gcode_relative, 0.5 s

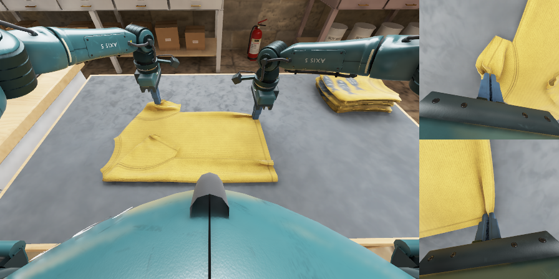R 547 -164 858, 0 0 -100, 100 0 0, 2. L 609 193 876, 0 1 -100, -100 -1 0, 2. Base. Head 0 52. Camera 104 0 1281, 62 0 -79, 0 -100 0

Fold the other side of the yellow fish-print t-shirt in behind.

T1 G91 G1 X-6.5 Y-0.5 Z7.0 A0.0 B0.0 C0.0 S3.7
T2 G91 G1 X-30.1 Y-0.5 Z36.2 A0.0 B0.0 C0.0 S5.1
